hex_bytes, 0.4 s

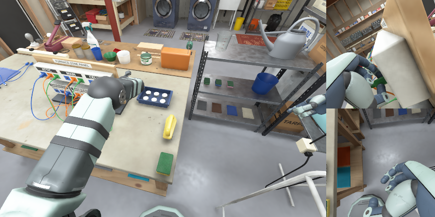R 397 330 274, -81 58 -6, 47 72 52, 20, tips 14 17 90, 14 62 91, 5 37 63, -8 34 55. L -318 482 577, -35 82 45, 91 41 -4, 0, tips 9 -30 88, 16 -47 92, 6 -37 52, -9 -36 47. Base. Head 10 49. Camera 679, 0 75 66, 100 0 0

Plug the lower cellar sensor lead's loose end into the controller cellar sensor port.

800800800800800800C008008008008008008008008008008008008007DE8097ED800800800FFF79F8E08967C97108E2800800800800800800800800800800800
